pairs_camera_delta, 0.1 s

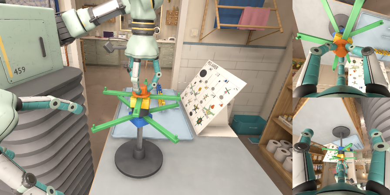R -167 87 273, 26 54 80, -51 -63 59, 142, tips 0 -82 147, 71 41 146, -71 41 146. L -16 -32 494, -5 90 44, -67 -35 65, 26, tips 0 20 147, 18 -10 146, -20 -11 147. Base. Camera 471, 5 -90 -43

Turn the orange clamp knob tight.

R: position x=+0 y=+0 z=+0 thumb thumb_x=+0 thumb_y=-1 thumb_z=+0 index index_x=+0 index_y=-1 index_z=+0 middle middle_x=+0 middle_y=+0 middle_z=+0 | L: position x=+1 y=+0 z=+0 rotation rx=+0.0 ry=+0.3 rz=+0.0 grip=-3 thumb thumb_x=+0 thumb_y=+1 thumb_z=+0 index index_x=+0 index_y=+0 index_z=+0 middle middle_x=+0 middle_y=-1 middle_z=+0 | base forward=+0 left=+0 turn_left=+0.0
